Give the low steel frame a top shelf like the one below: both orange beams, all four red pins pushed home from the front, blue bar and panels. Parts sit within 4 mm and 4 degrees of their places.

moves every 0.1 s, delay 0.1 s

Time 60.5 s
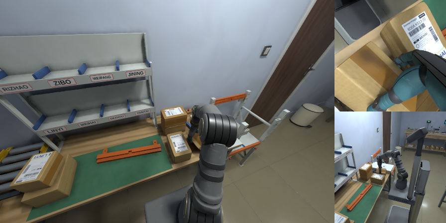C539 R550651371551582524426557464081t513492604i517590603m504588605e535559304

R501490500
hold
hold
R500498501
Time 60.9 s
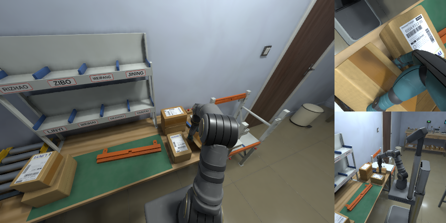C539 R550648371551582524426557464081t513492604i517590604m503587605e535559303

hold
hold
R500496500t499511502
R499493499t499512503m500494501
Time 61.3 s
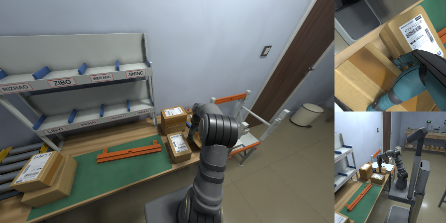C539 R550648371551582524426557464081t513492604i517590604m503587605e535559303

R498490499
R497489499m500493501
R497488500i500493502
R498489500
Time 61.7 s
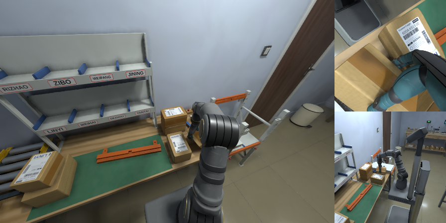C539 R550645371551582524426557464081t512492604i518590604m503587605e534558302

R499492500
hold
hold
hold
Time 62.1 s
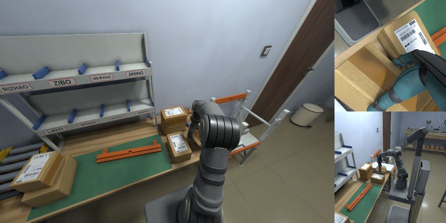C539 R549642371551582524426557464081t512492604i518589604m503587605e534557301

R496493499502501495500
R493487498503501490500
R488480497505502485500
R486478496506502483500
R484477495507502481500
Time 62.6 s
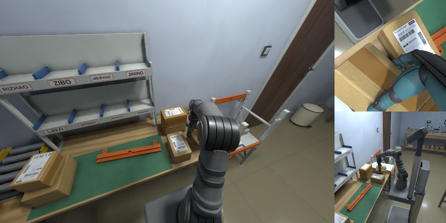C539 R548639370559577526431564466081t512492604i518589604m503587605e531556298

R481480494507502480500
R477485493507503479500
R474491492508503479500t501512503i499495502
R472497491509503480500
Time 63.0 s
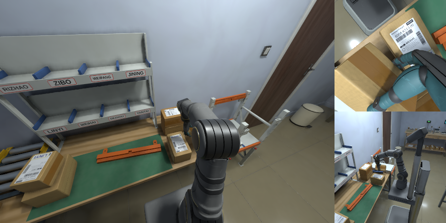C539 R542631368575559530447581474081t512492604i518589604m503587605e527553292

R471499490510503480500
R469500490509504480500
R468501489509504481500
R467502489508503484500
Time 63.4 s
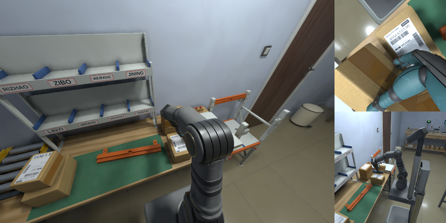C539 R533630365588536532468593485081t513493604i517591604m503587605e522553292

R466503489507503486500t499512502m501492500
R465504489505503489500
R464505488503503491500
R464506488503502492500
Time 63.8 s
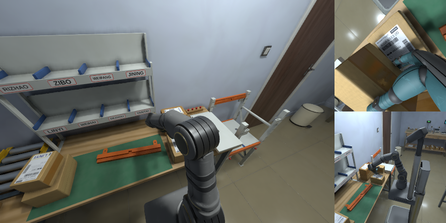C539 R521630361594517530484599494081t513493604i517590604m503587605e517555296

R465506488502502493500
R466507489503502493500
R469508490502502494500
R476512492502501495500
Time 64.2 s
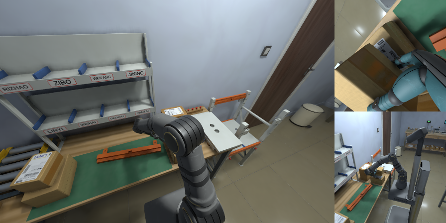C539 R509632357596508528493600497081t513493604i517590604m504587605e510559300

R484515495501501497500
R492518497
R498519499
R500516500
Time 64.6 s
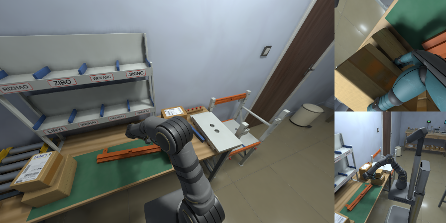C539 R502637355596503527498600499081t513493604i517590604m504587605e505563304

R501512501
R501509501
R501508501
R501505500
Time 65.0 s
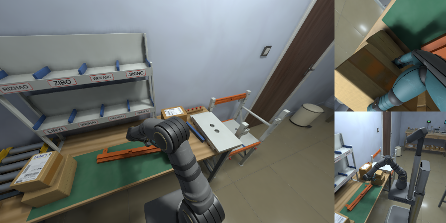C539 R502642355596503527498600499081t513493604i517590604m504587605e503565306

hold
hold
hold
Rt499506502i500497501m500497501
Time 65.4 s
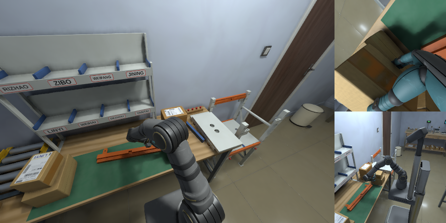C539 R502643355596502527498600499081t513493604i517590604m504586605e503566306

Rt500499500i500501500m500501500
hold
Rt500499500i500502499m500502500
Ri500502499m500502500
Rt500499500i500504498m500503500
Rt500493496i500512493m500507497
Rt500492495i501513491
Rt501495496i501512491
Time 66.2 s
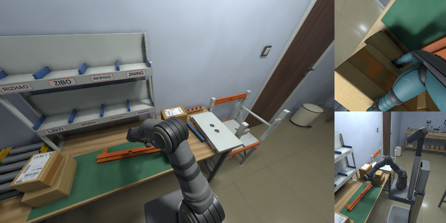C539 R502643355596503527498600499081t512487602i517593602m503591605e503566306

Rt501499500i500500499
Ri500494503m500501499
Ri500492505
R497500499t500501499
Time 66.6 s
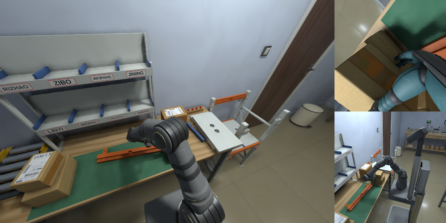C539 R502643355596503527498600499081t513483600i518600598m503595602e503566306

R491500497
R487497496
R487490496
R491483497
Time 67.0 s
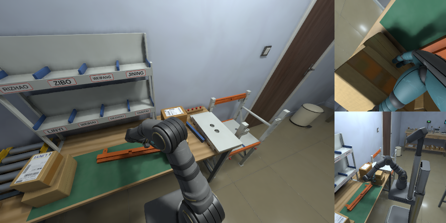C539 R500643354596503527498600499081t513484600i518595601m503596602e502566306

R496477498
R501478500
R506482503
R510489504
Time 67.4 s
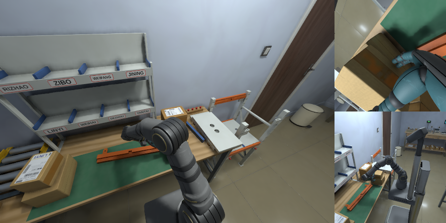C539 R497637353596503527497600499081t513484600i518595601m503596602e503564304

R513494505
R514498505
R515499505
R514500505
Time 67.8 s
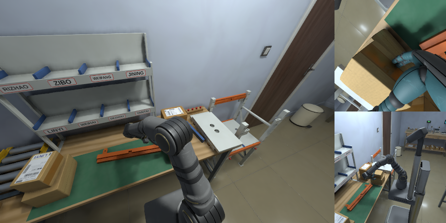C539 R501634355596503527498600499081t513484600i518595601m503596602e505562303

R514500505
R508500503m500499501
R497499500
R487498496
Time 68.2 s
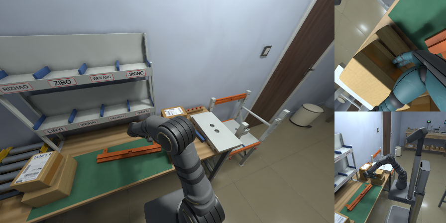C539 R505634356596503527497600499081t513484600i518595601m503596602e506562302

R482498494
R485499495
R491499497
hold
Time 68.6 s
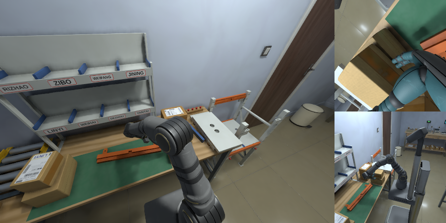C539 R500633354596503527498600499081t513484600i518595601m503595602e505562303

hold
hold
R495501499504502502500t500501501i500499501m500496502
R488503499508504505500t500503503i500497503m500494503
